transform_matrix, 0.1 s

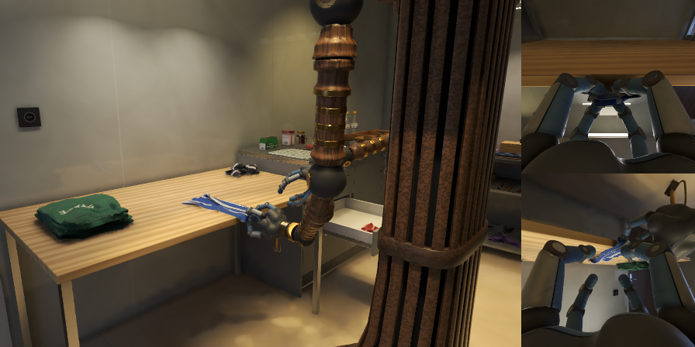R 533 -131 880, 67 42 -61, -1 83 56, 70, tips 0 -44 179, 45 0 179, 0 45 179, -45 0 179. L 612 9 800, 100 0 3, 2 71 -70, 27, tips 0 26 172, 21 0 170, 0 -21 170, -21 0 170. Base. Camera -447 1040 1319, 68 -70 -22, -72 -70 0
right matrix: -0.743 -0.010 0.669 0.533 0.366 0.831 0.419 -0.131 -0.560 0.556 -0.614 0.880; gripper: 0.070; thumb: 0.000 -0.044 0.179; index: 0.045 0.000 0.179; middle: 0.000 0.045 0.179; ring: -0.045 0.000 0.179
left matrix: 0.022 0.020 1.000 0.612 -0.705 0.710 0.001 0.009 -0.709 -0.704 0.029 0.800; gripper: 0.027; thumb: 0.000 0.026 0.172; index: 0.021 0.000 0.170; middle: 0.000 -0.021 0.170; ring: -0.021 0.000 0.170
base: 0.000 0.000 0.000

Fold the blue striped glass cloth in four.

right matrix: -0.743 -0.010 0.669 0.533 0.367 0.831 0.419 -0.131 -0.560 0.556 -0.614 0.880; index: 0.044 0.000 0.179; middle: 0.000 0.044 0.179; ring: -0.044 0.000 0.179
left matrix: 0.021 0.019 1.000 0.610 -0.708 0.707 0.001 0.012 -0.706 -0.707 0.028 0.801; gripper: 0.000; thumb: 0.000 0.012 0.166; index: 0.002 0.000 0.161; middle: 0.000 -0.002 0.160; ring: -0.002 0.000 0.160
